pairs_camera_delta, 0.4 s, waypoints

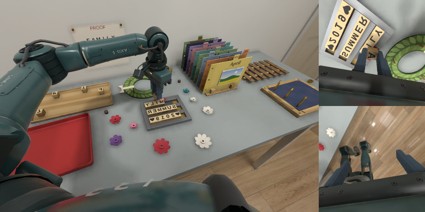R 355 6 138, 0 70 71, 93 26 -25, 110. L -11 -48 566, -1 70 71, -61 -57 55, 23. Base. Head 21 46. Camera 1237, 0 -70 -71

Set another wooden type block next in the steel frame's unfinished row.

R: position x=+0 y=+0 z=+0 rotation rx=+0.0 ry=+0.0 rz=+0.0 | L: position x=+50 y=+3 z=+6 rotation rx=+0.3 ry=+14.8 rz=+14.8 grip=-6 | base forward=+0 left=+0 turn_left=+0.0 | head pan=-0.1 tilt=-0.1
